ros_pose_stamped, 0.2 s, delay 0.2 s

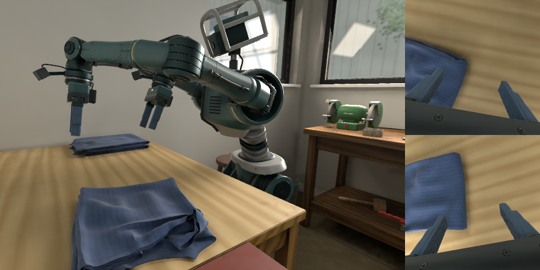R 386 133 994, 37 15 -92, 21 -97 -8, 87. L 584 185 993, 13 11 -99, 22 -97 -8, 91. Base. Camera 455 883 1101, -31 -93 -19, -95 32 1
right_pose: {position: {x: 0.3857, y: 0.1334, z: 0.9943}, orientation: {x: -0.974, y: -0.095, z: -0.197, w: 0.060}}
right_gripper: {position: 0.0868}
left_pose: {position: {x: 0.5840, y: 0.1849, z: 0.9932}, orientation: {x: -0.991, y: -0.107, z: -0.068, w: 0.046}}
left_gripper: {position: 0.0910}
base: {forward: 0.0000, left: 0.0000, turn_left: 0.000}

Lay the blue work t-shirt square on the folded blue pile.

right_pose: {position: {x: 0.3797, y: 0.1335, z: 0.9536}, orientation: {x: -0.974, y: -0.074, z: -0.156, w: 0.147}}
right_gripper: {position: 0.0598}
left_pose: {position: {x: 0.5768, y: 0.1766, z: 0.9525}, orientation: {x: -0.986, y: -0.094, z: -0.031, w: 0.137}}
left_gripper: {position: 0.0600}
